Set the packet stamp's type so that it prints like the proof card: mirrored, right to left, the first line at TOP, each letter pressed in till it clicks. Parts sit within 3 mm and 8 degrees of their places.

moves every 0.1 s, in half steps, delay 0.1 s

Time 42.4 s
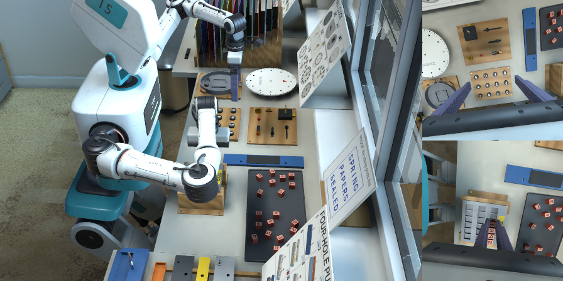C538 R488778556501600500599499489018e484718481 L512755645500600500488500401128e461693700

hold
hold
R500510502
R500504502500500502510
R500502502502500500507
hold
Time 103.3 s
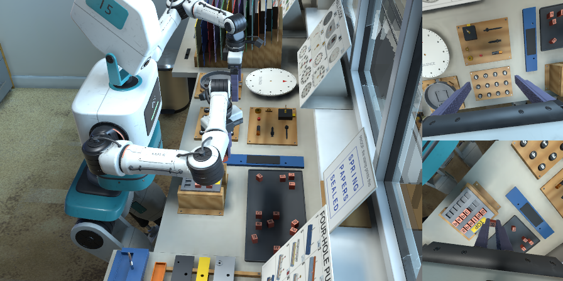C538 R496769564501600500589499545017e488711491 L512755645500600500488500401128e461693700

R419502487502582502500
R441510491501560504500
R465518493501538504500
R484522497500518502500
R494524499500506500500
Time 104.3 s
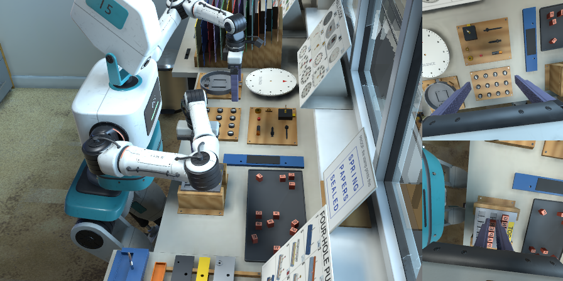C538 R479775561500600500599500489018e486712487 L512755645500600500488500401128e461693700

hold
R500502500
R500506502
R500510502
R500510500
R500508500
R500510500
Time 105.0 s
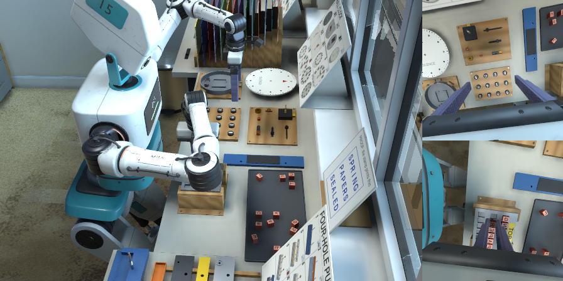C538 R479777561500600500599500489018e486713487 L512755645500600500488500401128e461693700

R500510500
R500510500
R500514500
R500518500
hold
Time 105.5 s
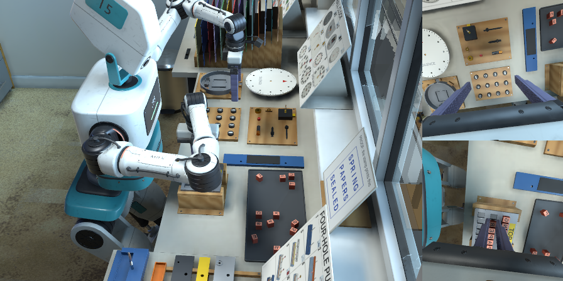C538 R479778561500600500599500489018e486713487 L512755645500600500488500401128e461693700

hold
R500510500
R500504500500500500510
R500502500500500500507
hold
hold
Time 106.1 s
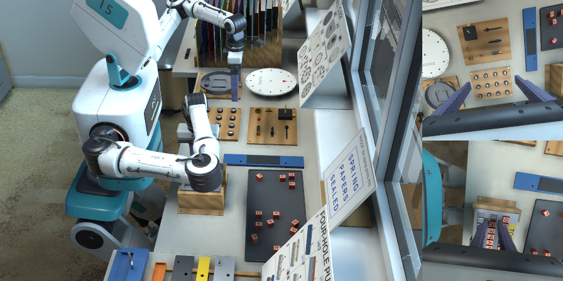C538 R479778561500600500599500489028e486714487 L512755645500600500488500401128e461693700

R500496500
R500482500
R502466498500502500503
R509466494500516500500
R519476485500534500500
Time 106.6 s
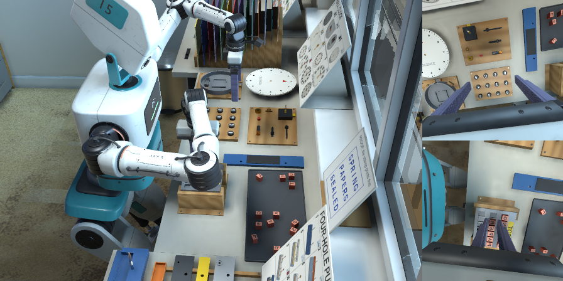C538 R479774561500600500599500487025e486712487 L512755645500600500488500401128e461693700

R536488472500558500500
R552496459500578500500
R560500452500586500500e478492457
R562500451500588500500e477492459
R564500451500588500500e480496466
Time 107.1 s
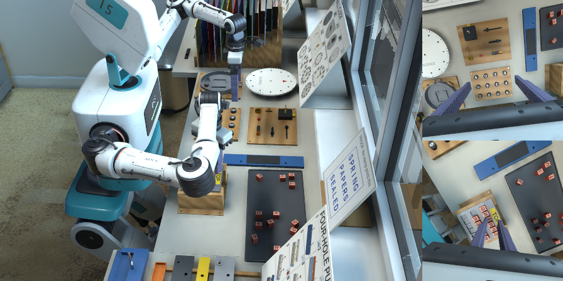C538 R492771551500600500571500430028e482709478 L512755645500600500488500401128e461693700

R564500449500588500500
R564502449498588500500
R564504451498588498500
R562506451498588498500
R562508451500588500500
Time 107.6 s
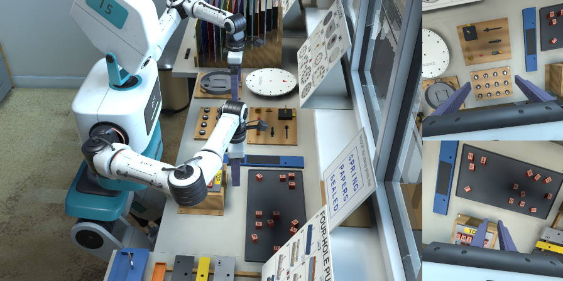C538 R509772538500600500495500400028e477709470 L512755645500600500488500401128e461693700

R564512451500588500500
R564514449500588498500
R562518451498588498500
R562520451498588500500e502502502
R564522451500588500500e505500507
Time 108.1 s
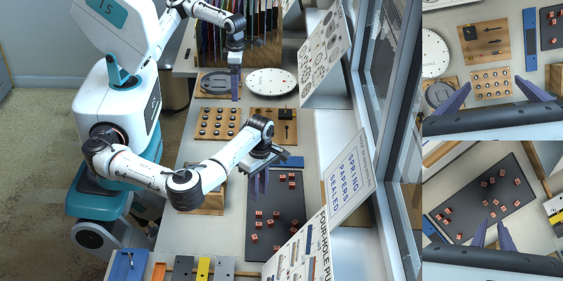C538 R526776524500600500422500437028e476711468 L512755645500600500488500401128e461693700

R564522451500588498500
R564526451498588498500
R562528451498588498500
R557526456498586498500
R548522462500580498500
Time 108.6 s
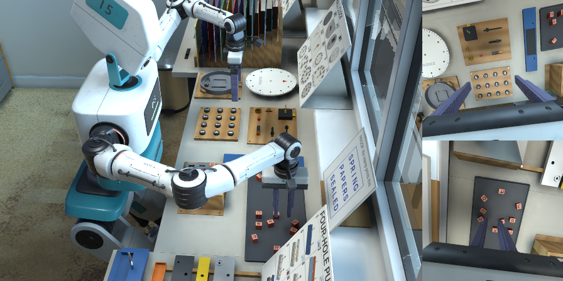C538 R543783510500600500401500517028e478713471 L512755645500600500488500401128e461693700

R533516476500558500500
R521510484498536500500
R511516494498518498500
R503522496
R500518500
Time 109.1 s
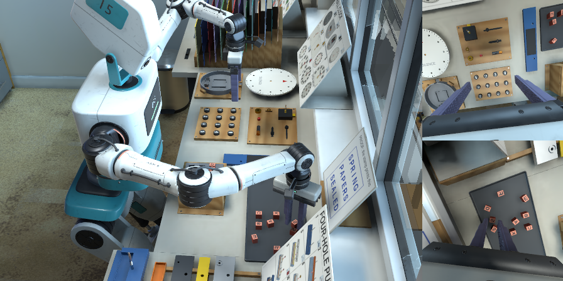C538 R550787505500600500416500554028e481716475 L512755645500600500488500401128e461693700

R500506500
hold
hold
R500508500
R500518500
R500522498
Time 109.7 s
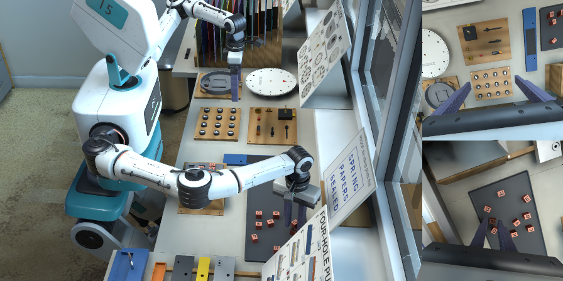C538 R550789505500600500416500554028e481717475 L512755645500600500488500401128e461693700

R500522498
R500518500
R500510500
R500504500
hold
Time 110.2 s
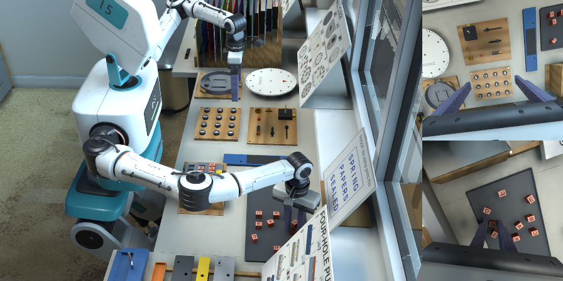C538 R550794505500600500416500554028e481719475 L512755645500600500488500401128e461693700

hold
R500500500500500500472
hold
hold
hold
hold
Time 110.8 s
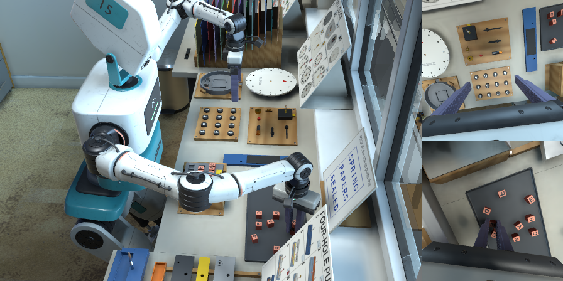C538 R550795504500600500416500554017e481719475 L512755645500600500488500401128e461693700

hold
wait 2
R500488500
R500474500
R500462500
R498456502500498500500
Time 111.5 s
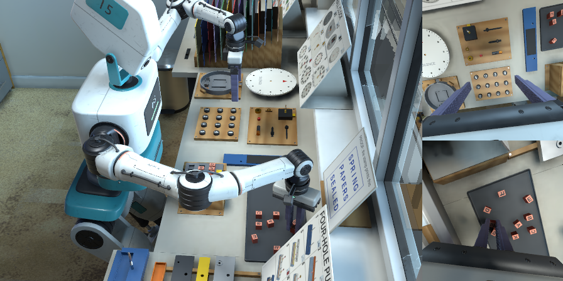C538 R550791505501600500416501554018e481718475 L512755645500600500488500401128e461693700

R490462508500484500500
R481470517500466502500
R465474532500442502500
R449470545500422500500
R439470552500412500500
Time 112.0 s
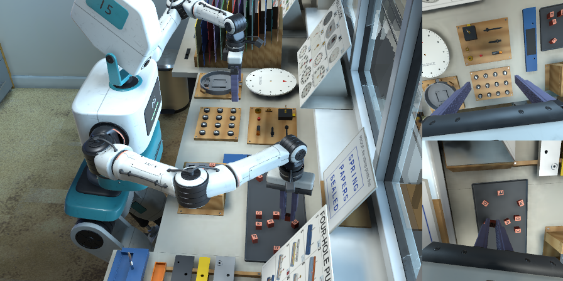C538 R544782510500600500403501523017e479714473 L512755645500600500488500401128e461693700

R437470553500412502500
R437470553500412502500
R437474555502412502500
R437476555502412502500e498486500
R437478553500412502500e501486504
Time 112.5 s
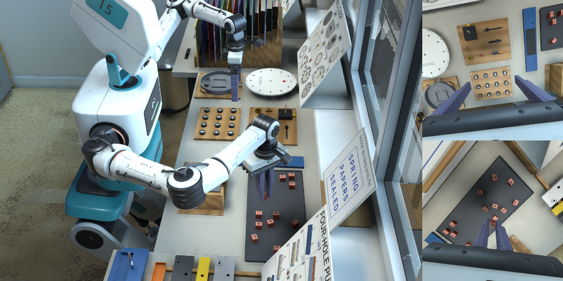C538 R527774525501600500418501442017e476710469 L512755645500600500488500401128e461693700

R437480553500412502500e503488507
R437484555500412502500
R437488555500412502500
R437492555500412502500
R437494553502412502500
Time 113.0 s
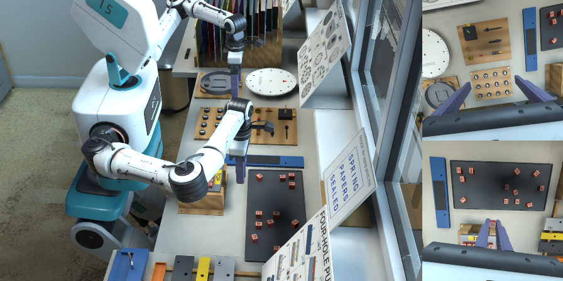C538 R510769540500600499489499401017e478707472 L512755645500600500488500401128e461693700

R437498553502412500500
R437500555502412500500
R437500555500412502500
R439500556500412502500
R439500554500412502500e520498544
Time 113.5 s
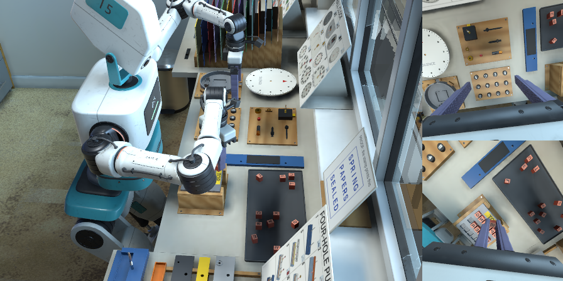C538 R493768555500600500567499426017e482708480 L512755645500600500488500401128e461693700

R444500549500414500500e518500544
R452502540502420500500e515504541
R466510528502440502500
R480516519502464502500
R490522508500484500500
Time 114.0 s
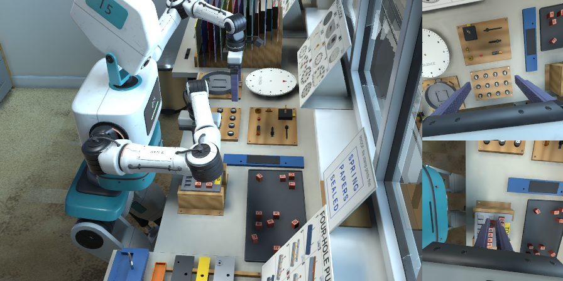C538 R480770566500600500599500485017e487709491 L512755645500600500488500401128e461693700

R496524501
R500520500
R502514500
R500508500
hold
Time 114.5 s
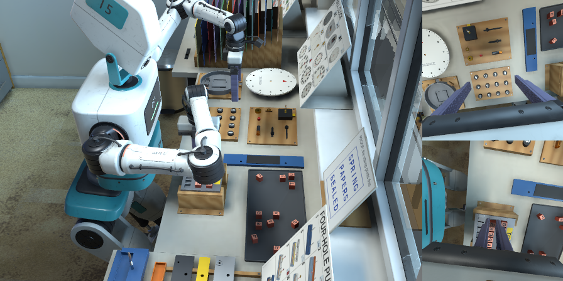C538 R480775566500600500599500489017e488712492 L512755645500600500488500401128e461693700

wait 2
R500502500
R500504500
R500508500
R500510500
R500510500
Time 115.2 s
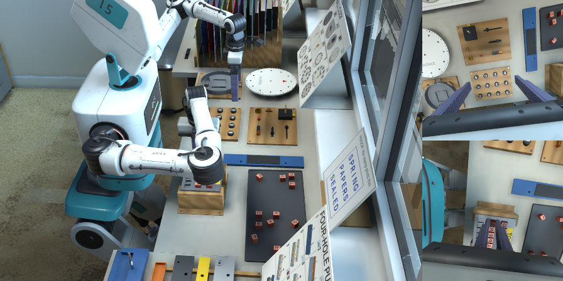C538 R480776566500600500599500489017e488712492 L512755645500600500488500401128e461693700

R500508500
R500508500
R500510500
R500512500
R500516500
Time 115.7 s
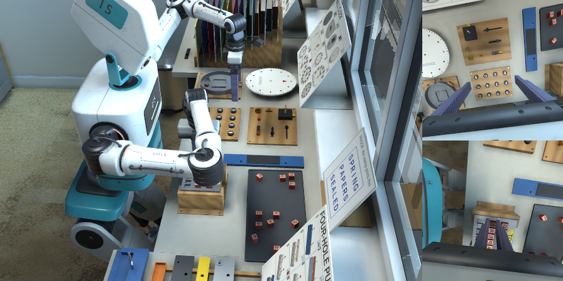C538 R480778566501600500599499489018e488713492 L512755645500600500488500401128e461693700

R500518500
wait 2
R500510500
R500504500500498500510
R500502500500498500507
hold
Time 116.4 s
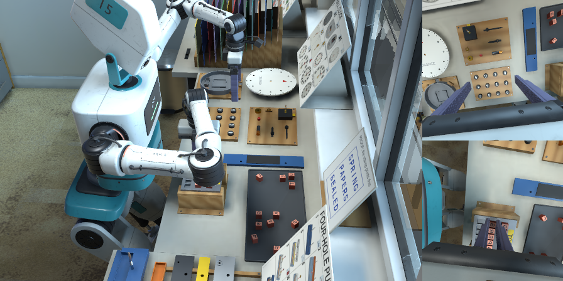C538 R480778566500600500599500489018e488714492 L512755645500600500488500401128e461693700

hold
R500498500
R500482500
R502466498500502500503
R512466492500516500500
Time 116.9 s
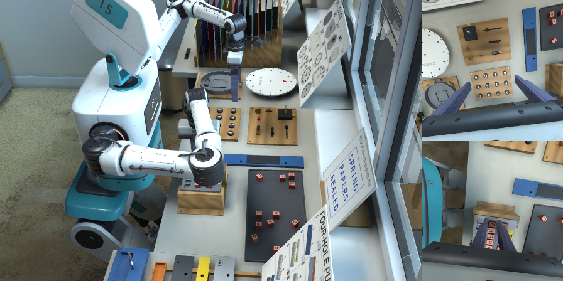C538 R480777566500600500600500490025e488713492 L512755645500600500488500401128e461693700

R526476480500532500500
R554488461500554500500
R577496445500572500500
R587500435500580500500
R590502433500582500500
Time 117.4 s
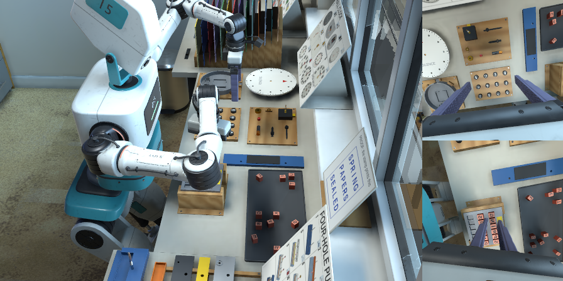C538 R491771558500600500588500453028e485710484 L512755645500600500488500401128e461693700

R592504434500582500500
R594506434500582500500
R594510432498582498500
R592516432498582498500
R592522434500580498500
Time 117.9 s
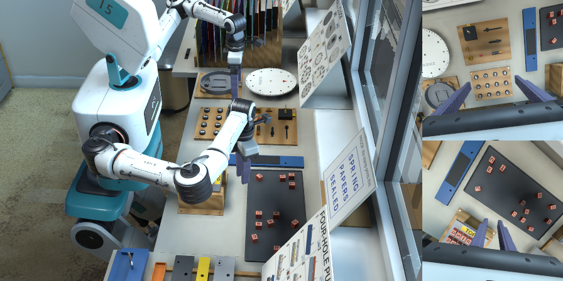C538 R516773540499600500529500404028e480712474 L512755645500600500488500401128e461693700

R591528436500580498500e500506500
R591534436498582500500
R591534436498582498500
R584534442498578498500
R570530450498572498500
